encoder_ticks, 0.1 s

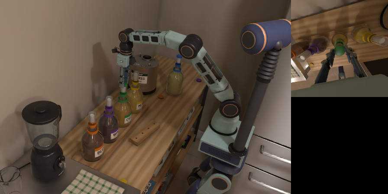R joints -17 38 -21 68 14 77 -8, 616 50 316, 0 1 -100, 9 -100 -1, 40. Torso joints 404. Base. Camera -101 1319 1219, 34 -75 -56, -88 -47 9
1856,2478,1807,2819,2204,2921,1952,40,404,0,0,2048

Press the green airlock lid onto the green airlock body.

1858,2484,1808,2808,2203,2934,1954,60,404,0,0,2048
